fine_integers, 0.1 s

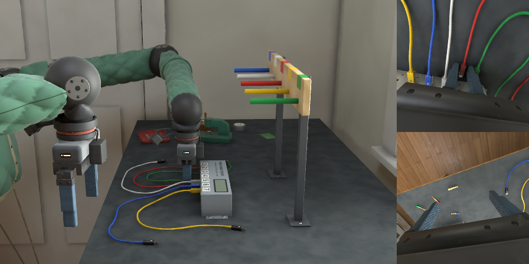R 592 -583 173, 0 0 -100, 0 100 0, 110. L 721 -88 14, 0 0 -100, -9 100 0, 20. Camera 856 -1351 528, -8 96 -28, 100 8 -1
59234,-58333,17348,2,-31396,-18,11000,72123,-8799,1388,1366,-31379,52,1974

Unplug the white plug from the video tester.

59266,-58323,17328,2,-31403,-5,11000,72141,-8845,3225,1387,-31373,73,1974
